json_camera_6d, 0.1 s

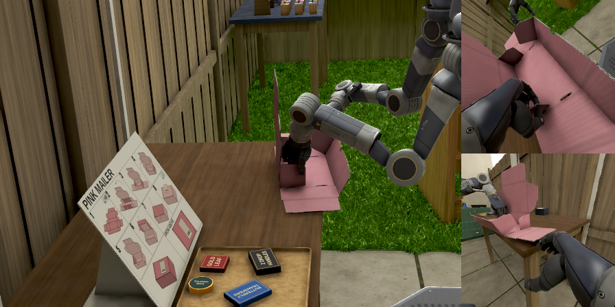R 332 -68 2394, 1 90 -44, -90 -19 -40, 75, tips 15 2 124, 21 91 125, 4 92 125, -13 93 121, -28 94 108. L 199 66 1988, -7 98 19, -1 19 -98, 0, tips 16 -37 106, 19 -52 106, 7 -45 58, -10 -43 56, -22 -42 51. Base. Camera 1595, -7 -93 -36
{"right": {"position": [0.332, -0.068, 2.394], "rotation": [0.443, -0.403, -0.801, -0.896, -0.188, -0.401], "gripper": 0.075, "thumb": [0.015, 0.002, 0.124], "index": [0.021, 0.091, 0.125], "middle": [0.004, 0.092, 0.125], "ring": [-0.013, 0.093, 0.121], "little": [-0.028, 0.094, 0.108]}, "left": {"position": [0.199, 0.066, 1.988], "rotation": [0.998, 0.067, 0.006, -0.006, 0.185, -0.983], "gripper": 0.000, "thumb": [0.016, -0.037, 0.106], "index": [0.019, -0.052, 0.106], "middle": [0.007, -0.045, 0.058], "ring": [-0.010, -0.043, 0.056], "little": [-0.022, -0.042, 0.051]}, "base": [0.000, 0.000, 0.000]}

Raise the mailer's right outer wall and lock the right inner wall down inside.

{"right": {"position": [0.319, -0.056, 2.386], "rotation": [0.463, -0.399, -0.792, -0.886, -0.172, -0.431], "gripper": 0.075, "thumb": [0.015, 0.002, 0.124], "index": [0.021, 0.092, 0.125], "middle": [0.004, 0.092, 0.125], "ring": [-0.013, 0.093, 0.121], "little": [-0.028, 0.094, 0.108]}, "left": {"position": [0.200, 0.077, 1.992], "rotation": [0.999, 0.048, -0.007, -0.016, 0.179, -0.984], "gripper": 0.000, "thumb": [0.021, -0.059, 0.092], "index": [0.023, -0.036, 0.094], "middle": [0.007, -0.045, 0.063], "ring": [-0.011, -0.043, 0.055], "little": [-0.022, -0.042, 0.051]}, "base": [0.000, 0.000, 0.000]}
